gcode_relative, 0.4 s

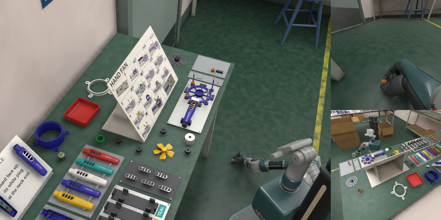R 569 -253 18, 50 37 -79, 60 -80 1, 3, tips 15 34 124, 16 59 125, 6 44 68, -10 41 60, -21 41 54. Base. Camera -401 962 1963, 57 -39 -72, -52 -85 5

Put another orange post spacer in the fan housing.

G91 G1 X-0.3 Y0.4 Z28.5 A0.0 B0.0 C0.0 S0.0
